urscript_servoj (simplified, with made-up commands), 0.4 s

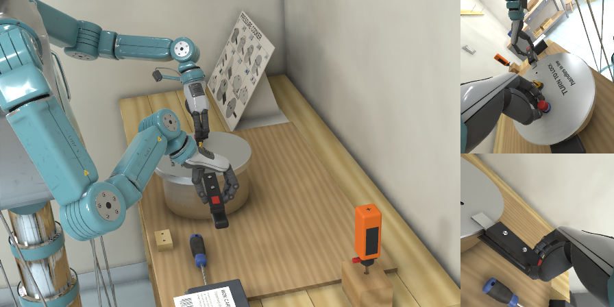R joints 15 28 -45 115 -2 -84 60, 401 -160 157, 0 0 -100, 98 -18 0, 27, tips 16 25 125, 21 66 125, 5 67 125. L joints 45 32 -54 77 84 -67 -63, 458 143 166, 0 0 -100, -2 100 0, 5, tips 6 -38 122, 25 -63 125, 7 -54 124. Torso joints 479. Base. Camera 34 -1503 994, 26 85 -46, 94 -33 -7
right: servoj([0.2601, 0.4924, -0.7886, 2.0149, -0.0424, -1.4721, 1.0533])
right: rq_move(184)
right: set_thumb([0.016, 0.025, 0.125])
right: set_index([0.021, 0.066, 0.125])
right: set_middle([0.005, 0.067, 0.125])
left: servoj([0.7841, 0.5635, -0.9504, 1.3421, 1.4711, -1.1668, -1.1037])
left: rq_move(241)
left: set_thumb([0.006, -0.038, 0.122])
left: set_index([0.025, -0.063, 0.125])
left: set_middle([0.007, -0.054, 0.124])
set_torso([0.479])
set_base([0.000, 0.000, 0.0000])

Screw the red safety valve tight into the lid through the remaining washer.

right: servoj([0.2602, 0.4914, -0.7892, 2.0139, -0.0429, -1.4719, 1.0540])
right: rq_move(224)
right: set_thumb([0.018, 0.045, 0.119])
right: set_index([0.020, 0.051, 0.121])
right: set_middle([0.005, 0.062, 0.124])
left: servoj([0.7828, 0.5660, -0.9510, 1.3452, 1.4702, -1.1675, -1.0995])
left: rq_move(189)
left: set_thumb([0.016, -0.026, 0.124])
left: set_index([0.024, -0.066, 0.125])
left: set_middle([0.006, -0.067, 0.125])
